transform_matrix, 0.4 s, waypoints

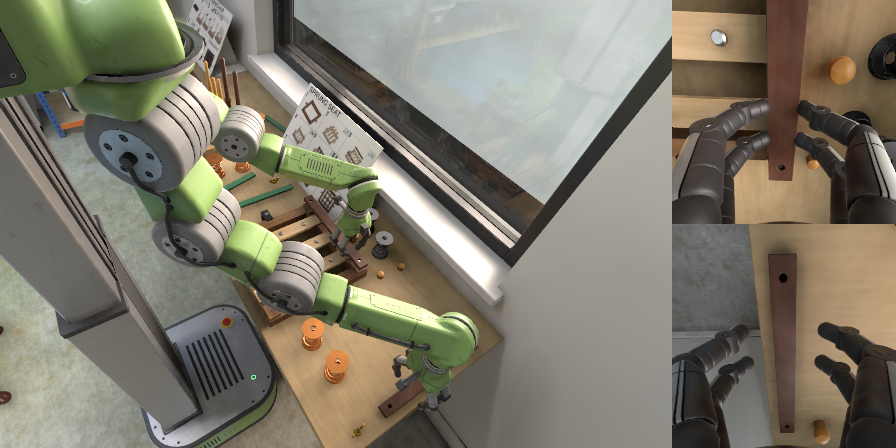R 408 -527 59, 0 0 -100, 0 100 0, 66, tips 19 -41 147, 18 41 147, -18 40 146, -18 -41 146. L 496 -123 68, -1 2 -100, 100 2 -1, 23, tips 19 19 146, 18 -21 146, -18 -21 146, -18 18 145. Base. Camera 36 -610 911, 42 51 -75, 83 -55 9
right matrix: -1.000 -0.005 -0.002 0.408 -0.005 1.000 -0.002 -0.527 0.002 -0.002 -1.000 0.059; gripper: 0.066; thumb: 0.019 -0.041 0.147; index: 0.018 0.041 0.147; middle: -0.018 0.040 0.146; ring: -0.018 -0.041 0.146
left matrix: -0.019 1.000 -0.009 0.496 1.000 0.020 0.023 -0.123 0.023 -0.008 -1.000 0.068; gripper: 0.023; thumb: 0.019 0.019 0.146; index: 0.018 -0.021 0.146; middle: -0.018 -0.021 0.146; ring: -0.018 0.018 0.145
base: 0.000 0.000 0.000

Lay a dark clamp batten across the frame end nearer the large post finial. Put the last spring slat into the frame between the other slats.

right matrix: -1.000 -0.005 -0.003 0.408 -0.005 1.000 -0.002 -0.527 0.003 -0.002 -1.000 0.059; gripper: 0.065; thumb: 0.019 -0.041 0.146; middle: -0.018 0.041 0.146
left matrix: -0.020 1.000 -0.007 0.497 0.999 0.020 0.025 -0.122 0.025 -0.007 -1.000 0.056; gripper: 0.008; thumb: 0.018 -0.009 0.132; index: 0.018 0.018 0.125; middle: -0.018 0.019 0.125; ring: -0.018 -0.018 0.125
